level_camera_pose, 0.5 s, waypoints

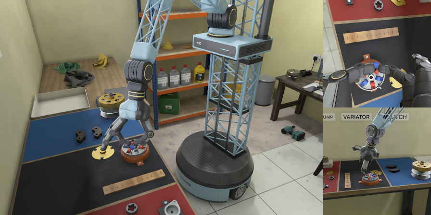R -126 533 696, -14 94 -31, -97 -19 -13, 7, tips 0 -18 158, 30 100 174, 0 12 161, -30 100 174. Camera 616, -1 47 88, 100 2 0
R468633424486594469403481487007t500500500i500500500m500500500r500500500

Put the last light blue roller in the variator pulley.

R471638430494595470408483464000t500503498i500501500m500494497r500501500
